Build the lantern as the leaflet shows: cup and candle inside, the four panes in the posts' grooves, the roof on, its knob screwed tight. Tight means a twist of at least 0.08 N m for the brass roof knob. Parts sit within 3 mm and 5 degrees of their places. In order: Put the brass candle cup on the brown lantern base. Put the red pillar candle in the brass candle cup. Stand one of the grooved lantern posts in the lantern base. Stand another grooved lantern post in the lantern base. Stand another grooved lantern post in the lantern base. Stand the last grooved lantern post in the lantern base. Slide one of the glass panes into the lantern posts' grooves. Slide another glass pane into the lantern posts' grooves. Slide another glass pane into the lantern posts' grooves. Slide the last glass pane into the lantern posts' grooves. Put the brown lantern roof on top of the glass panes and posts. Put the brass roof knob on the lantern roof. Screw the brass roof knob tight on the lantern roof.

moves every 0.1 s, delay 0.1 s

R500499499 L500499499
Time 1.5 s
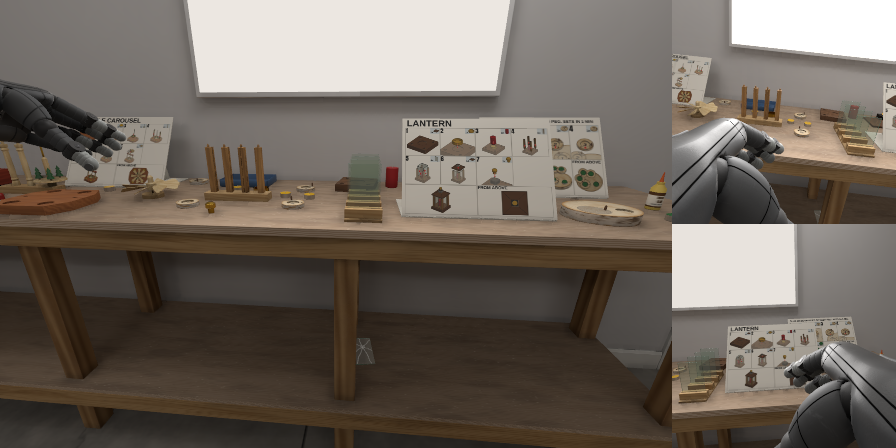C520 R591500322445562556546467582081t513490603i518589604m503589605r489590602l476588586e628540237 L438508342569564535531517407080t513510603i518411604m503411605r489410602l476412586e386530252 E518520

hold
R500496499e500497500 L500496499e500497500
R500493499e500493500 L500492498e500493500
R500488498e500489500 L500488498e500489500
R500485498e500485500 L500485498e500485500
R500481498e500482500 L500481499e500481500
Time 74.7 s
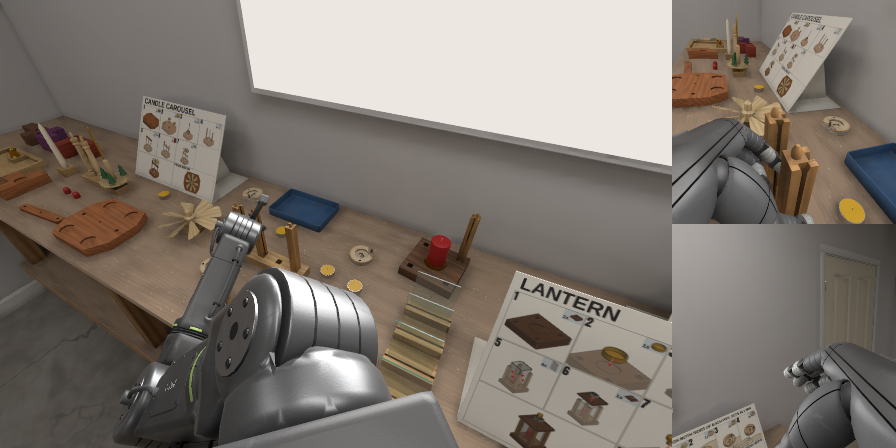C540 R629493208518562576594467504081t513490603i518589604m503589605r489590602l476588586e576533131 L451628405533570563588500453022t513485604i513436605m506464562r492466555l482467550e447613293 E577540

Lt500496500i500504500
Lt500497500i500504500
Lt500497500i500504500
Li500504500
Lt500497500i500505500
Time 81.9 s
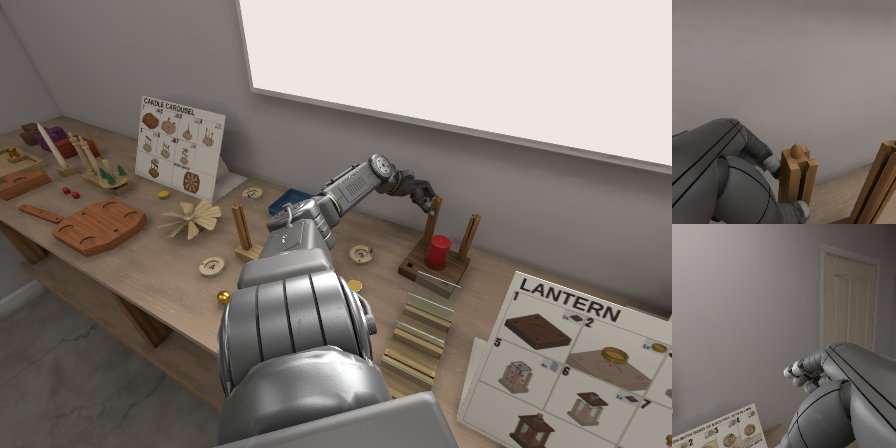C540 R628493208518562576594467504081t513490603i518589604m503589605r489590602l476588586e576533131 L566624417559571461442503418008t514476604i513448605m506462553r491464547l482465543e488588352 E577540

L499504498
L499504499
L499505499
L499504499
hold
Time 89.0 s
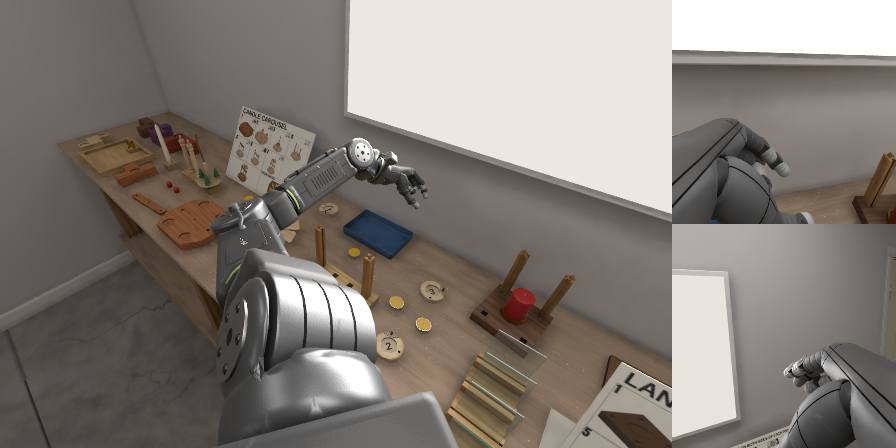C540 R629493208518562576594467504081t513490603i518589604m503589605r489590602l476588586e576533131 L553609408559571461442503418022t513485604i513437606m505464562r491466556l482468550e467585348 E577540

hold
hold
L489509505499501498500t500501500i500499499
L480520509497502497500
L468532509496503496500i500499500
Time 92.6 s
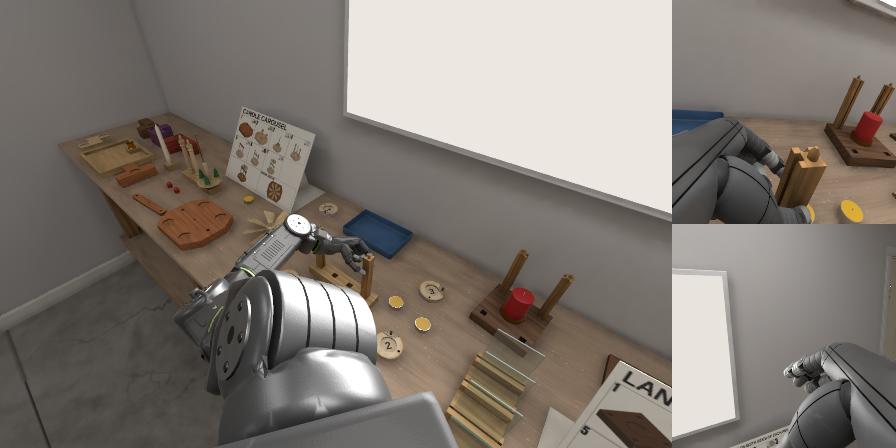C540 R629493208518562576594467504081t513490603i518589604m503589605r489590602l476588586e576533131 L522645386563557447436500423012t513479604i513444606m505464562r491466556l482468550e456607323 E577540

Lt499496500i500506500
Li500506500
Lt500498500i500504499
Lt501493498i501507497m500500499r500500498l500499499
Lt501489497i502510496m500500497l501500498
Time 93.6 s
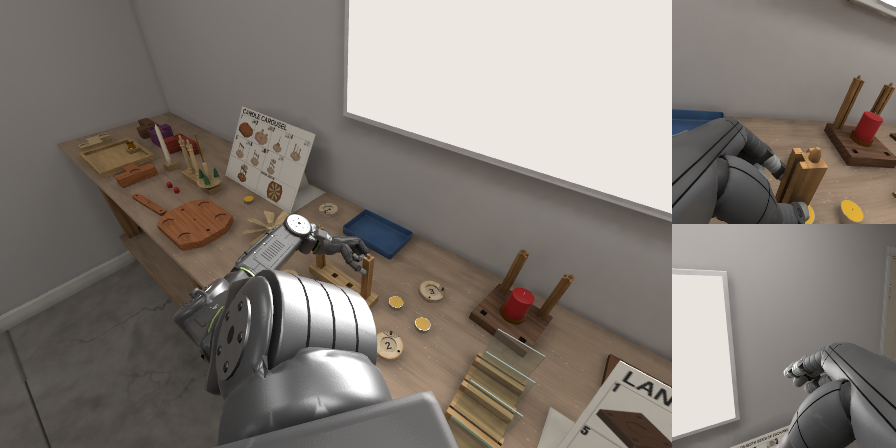C540 R629493208518562576594467504081t513490603i518589604m503589605r489590602l476588586e576533131 L522645386563557447436500423007t513476604i514449606m505463558r492466552l483467547e456607323 E577540

L500497499m500500497r500500498l500500498
L500487499
L503477498
L515477493501501500500m500500498r500499498l500499498e492492502
L530483487501503500500
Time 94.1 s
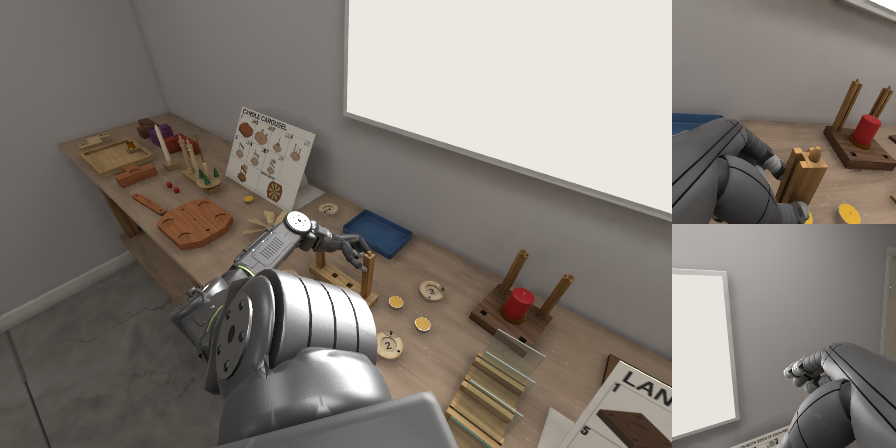C540 R629493208518562576594467504081t513490603i518589604m503589605r489590602l476588586e576533131 L523640386563557447436500423007t513476604i514449606m505463555r492466550l482467545e453605323 E576540

L544492482500504500500
L552498480m500499499r500499498l500499499
L556499479500502499500
L557497479500502499500
L557495479
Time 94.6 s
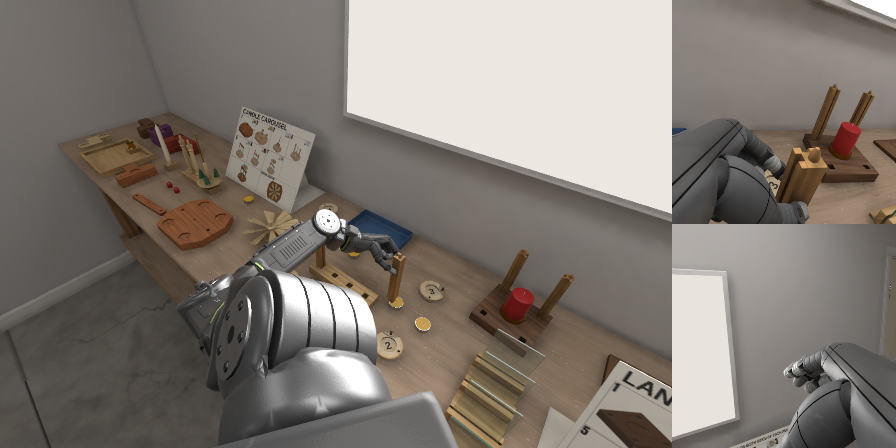C540 R629493208518562576594467504081t513490603i518589604m503589605r489590602l476588586e576533131 L544638378560558445432500426008t513476604i514449606m505462553r492464547l482466543e459607326 E577540

L557494479
L557494479500501500500
L558494479
L558494480501502500500e531499518
L558493480501502499500
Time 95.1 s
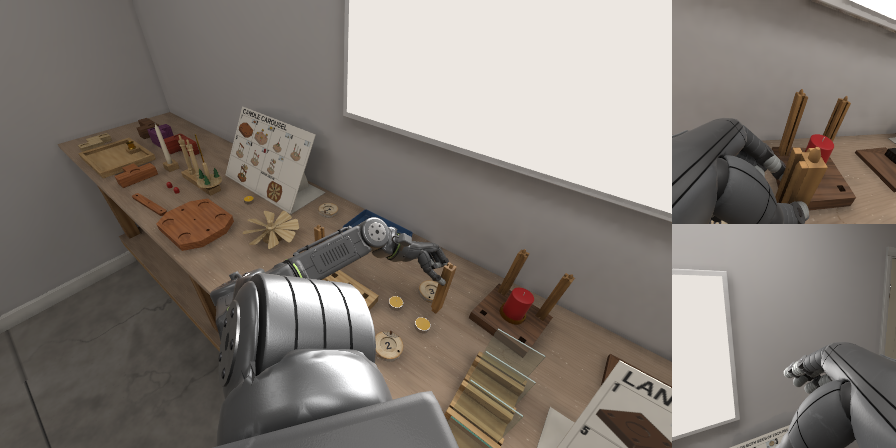C540 R629493208518562576594467504081t513490603i518589604m503589605r489590602l476588586e576533131 L570636369559557443430500428008t513476604i514449606m505462553r492464547l482466543e470608333 E577540

L557493480501502499500
L557493480500502499500
L557492480500503500500
L557492480500503500500
L555495481501503500500
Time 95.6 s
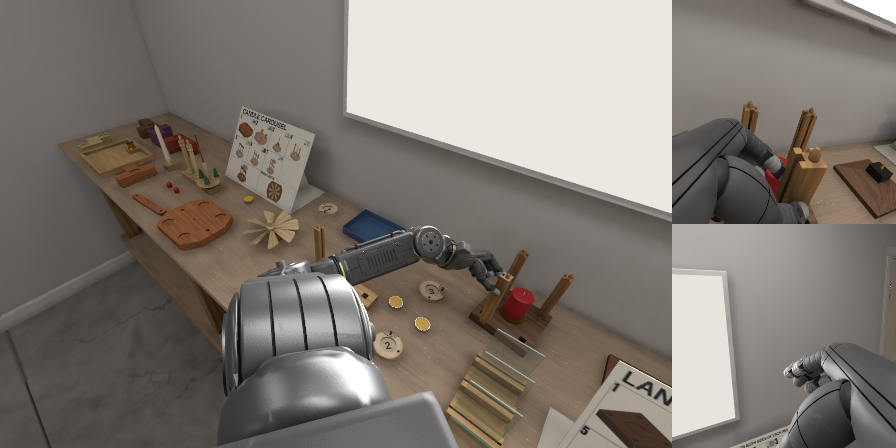C540 R629493208518562576594467504081t513490603i518589604m503589605r489590602l476588586e576533131 L596633361556557440427501432008t513476604i514449606m505462553r492464547l482466543e489608338 E577540

L551500482501503500500t502489497r500499500l500499500
L537508487
L521515492
L508514496
hold
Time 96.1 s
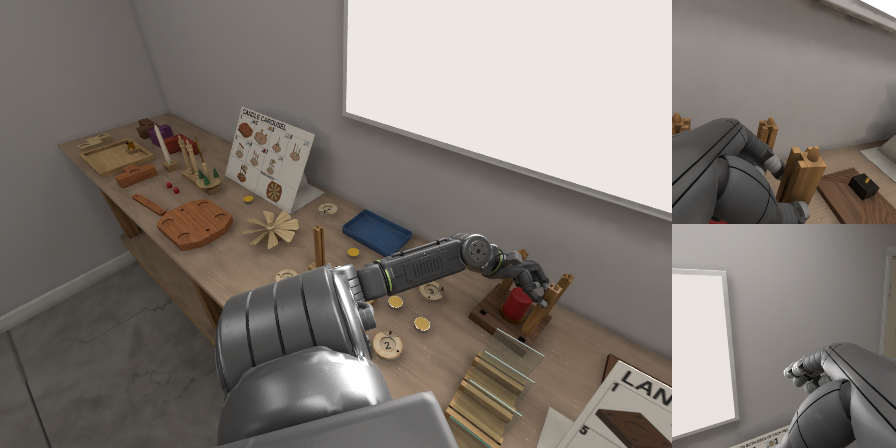C540 R628493208518562576594467504081t513490603i518589604m503589605r489590602l476588586e575533131 L613636355554558439425501434008t513476604i514449606m505462553r492464547l481465543e503611336 E576540

hold
hold
hold
L498501499500498500500
L497502498500496500500
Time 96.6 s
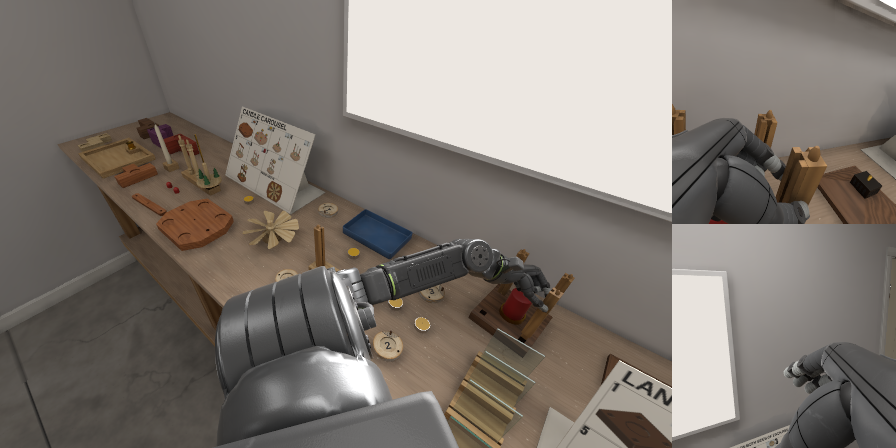C540 R628493208518562576594467504081t513490603i518589604m503589605r489590602l476588586e576533131 L614637355555558439425501434008t513476604i514449606m505462553r492464547l481465543e504611336 E577540

L496502498500496500500
L497501499
L498501499
hold
L499501499
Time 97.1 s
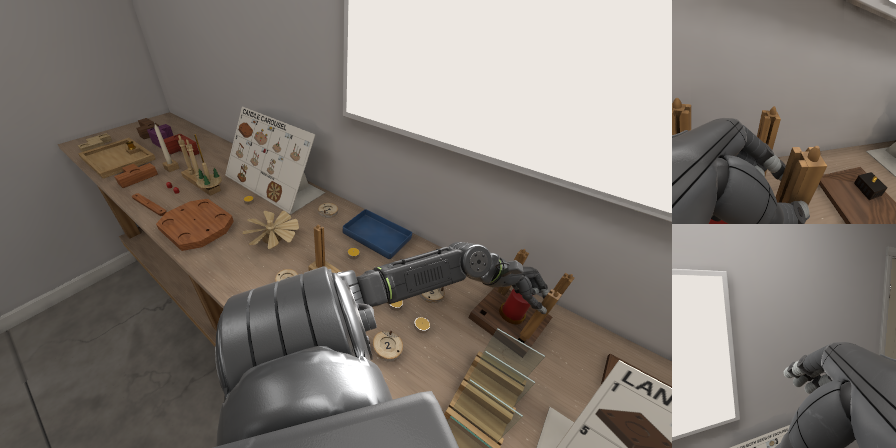C540 R628493208518562576594467504081t513490603i518589604m503589605r489590602l476588586e576533131 L613638354557558441428501431008t513476604i514449606m505462553r492464547l481465543e502612335 E577540

hold
L499500500
hold
hold
hold
L499500499
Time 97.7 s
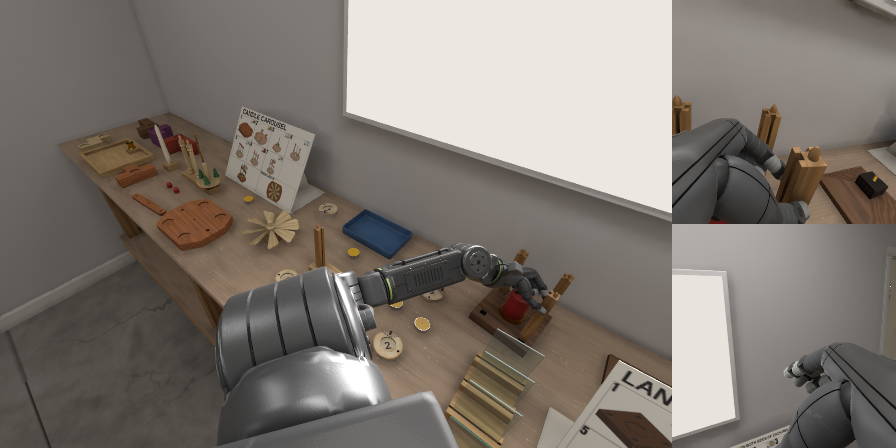C540 R628493208518562576594467504081t513490603i518589604m503589605r489590602l476588586e576533131 L613639354557558441428501431008t513476604i514449606m505462553r492464547l481465543e502612335 E577540

L499502499
L499504499
L499505499
L498506499
L498506500
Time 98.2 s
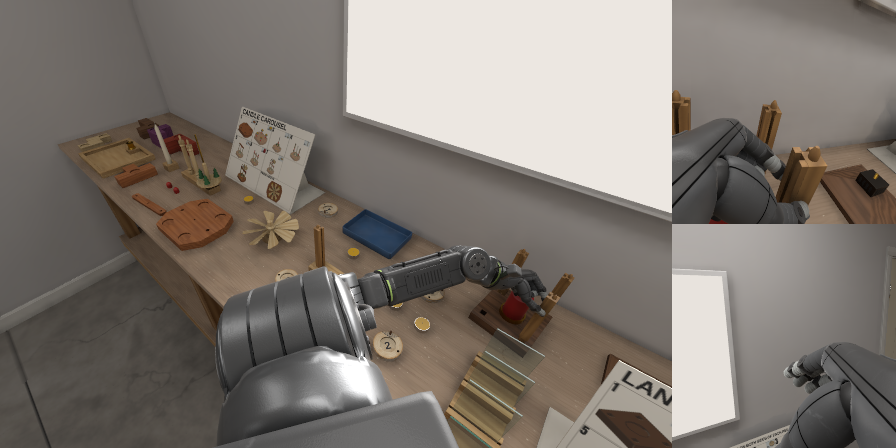C540 R628493208518562576594467504081t513490603i518589604m503589605r489590602l476588586e576533131 L613641354557558441428501431008t513476604i514449606m505462553r492464547l481465543e503612334 E577540

L498506500
L499505500
L499505499500500499500
L499506499
L499505500
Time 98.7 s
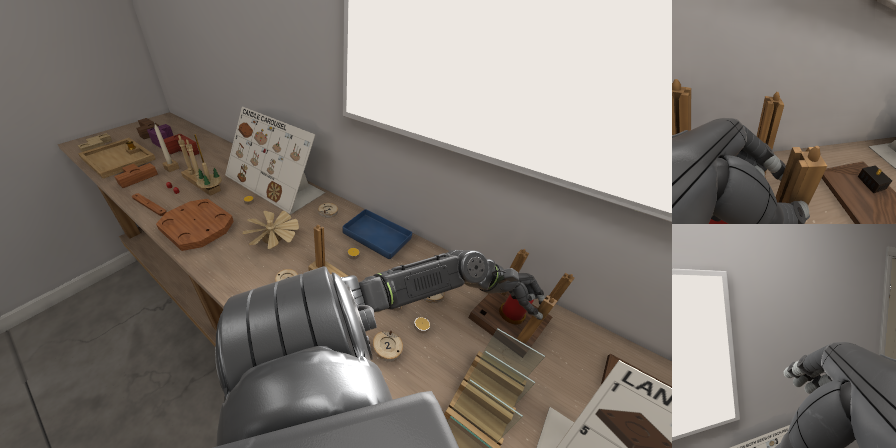C540 R628493208518562576594467504081t513490603i518589604m503589605r489590602l476588586e576533131 L613644354557557441428501431008t513476604i514449606m505462553r492464547l481465543e503613333 E577540

hold
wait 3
Lt500495499i500506498
Lt499500500i499500500
Lt500501500i500499500
Lt500501500i500498500
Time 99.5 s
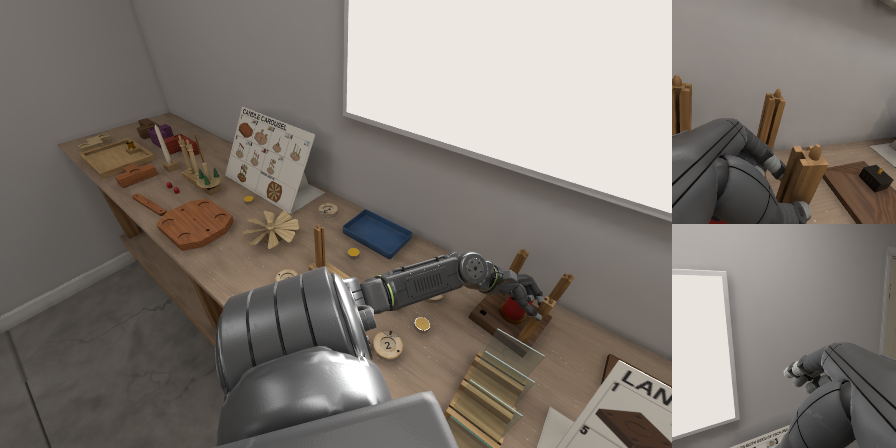C540 R629493208518562576594467504081t513490603i518589604m503589605r489590602l476588586e576533131 L613644355557557441428501431010t514478604i513447606m505462553r492464547l481465543e504613333 E577540

L499500499t500502500i500498500
Lt500503500i500497500
Lt500508500i500490500m500501503r500502502l501502502
Lt499507500m500502504r500501502l500501502
Lt499504500m500502506r500502505l500502505
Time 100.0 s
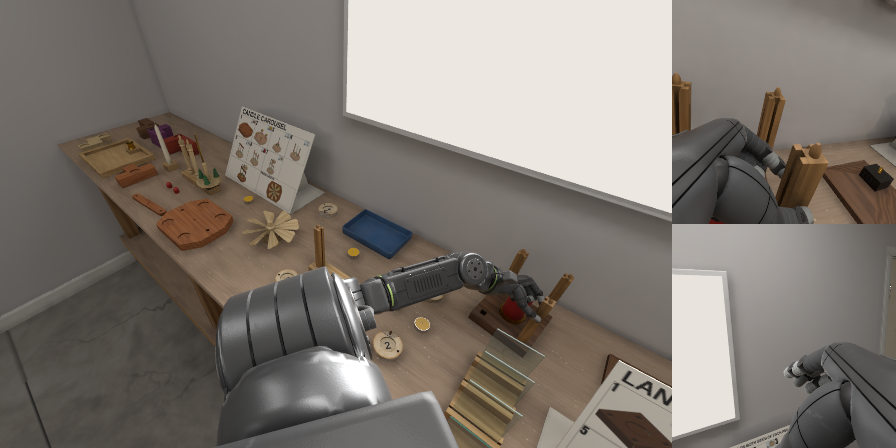C540 R628493208518562576594467504081t513490603i518589604m503589605r489590602l476588586e576533131 L613645354557557441428501431020t514484604i513439606m505463555r492465549l482466544e503613333 E577540

Li499498499m500500505r500500504l500500503
Lm500499505r500501503
Lr500500502l501500501
Ll500500501
Lm500500501r500500502
Ll500500501
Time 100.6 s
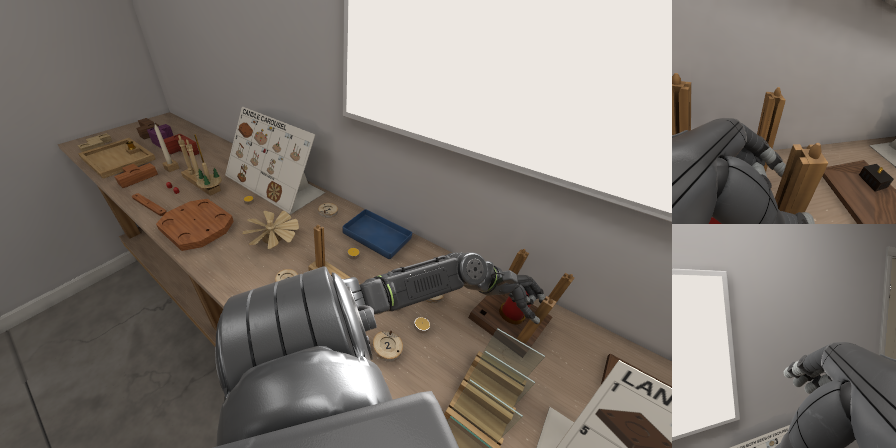C540 R628493208518562576594467504081t513490603i518589604m503589605r489590602l476588586e576533131 L613645354557557441428501431022t513485604i512437605m505464562r492466555l482467549e503613333 E577540

Ll500500501
Lr500500501
hold
L495495504l501501501
L487488511
L476483517501500502500t499501500i500499500
L466483518504499504500
L455487515507497508500
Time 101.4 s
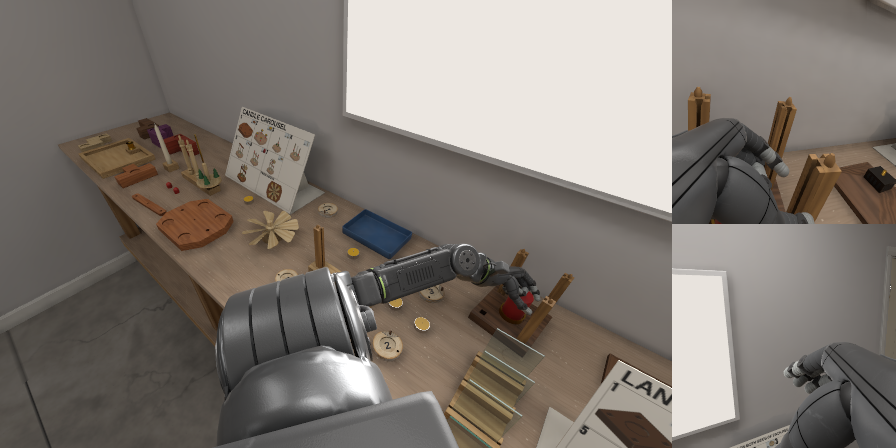C540 R628493208518562576594467504081t513490603i518589604m503589605r489590602l476588586e575533131 L606640359556559443428501430023t513485604i512436605m505464562r492466555l482467550e497611337 E576540

L445493509510496511500
L439497508511496512500
L437498511511496511500
L438497518508497509500
L440495525505499506500
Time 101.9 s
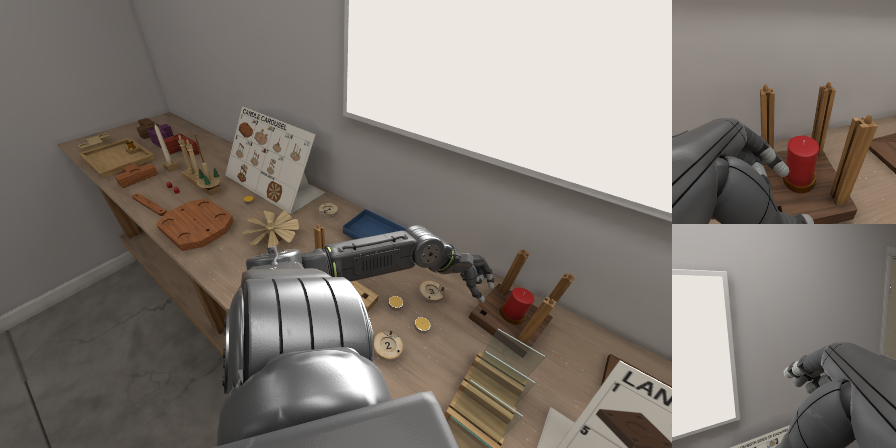C540 R629493208518562576594467504081t513490603i518589604m503589605r489590602l476588586e576533131 L580639365549576457433501426023t512486604i512436605m505463562r492466555l482467550e473601341 E577540

L442494530503500504500
L443493533502500503500
L443494534502499503500
L442494534502499503500
L441494534502499503500
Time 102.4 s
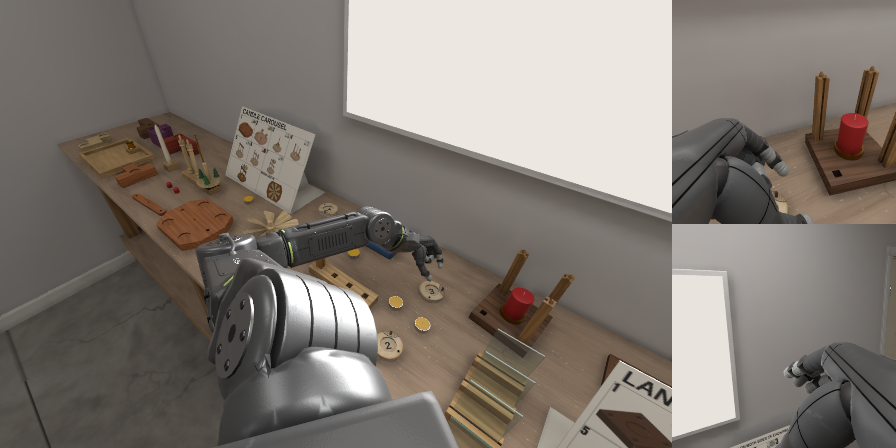C540 R629493208518562576594467504081t513490603i518589604m503589605r489590602l476588586e576533131 L557637378545579460434500425023t512486604i512436605m505463562r492466555l482467550e460594339 E576540

L441493533502499502500
L442493533502499502500
L442494533502499502500
L442494534502499503500
L441494534502499503500
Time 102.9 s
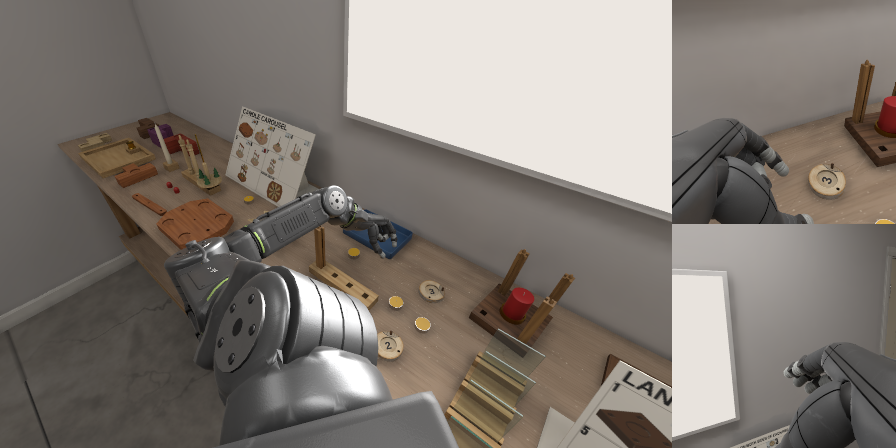C540 R629493208518562576594467504081t513490603i518589604m503589605r489590602l476588586e576533131 L529634394543582463435500424023t512486604i512436605m505463562r492466555l482467550e451593333 E576540

L441494533
L441494533502500502500
L441493532
L441493532e506485515
L441494531
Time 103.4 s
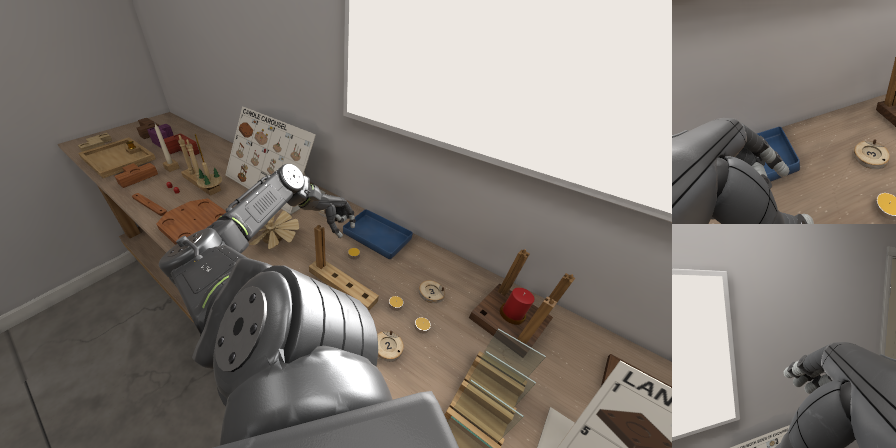C540 R629493208518562576594467504081t513490603i518589604m503589605r489590602l476588586e576533131 L503631409541584465435500424023t512486604i512436605m505463562r492466555l482467550e452589336 E577540

L442496531
L453502524
L471511511
L488515502
L496511498
